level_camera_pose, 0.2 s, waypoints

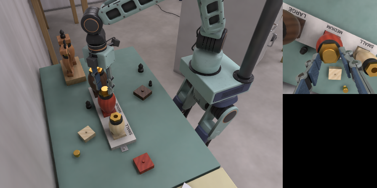R -150 601 650, 1 100 -1, 89 -1 -46, 43. Base. Camera 1673, 0 70 71, 100 0 0
R462650412501600499589499454043 B500500500

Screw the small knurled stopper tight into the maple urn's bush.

R462646411501600499589499454043 B501500500
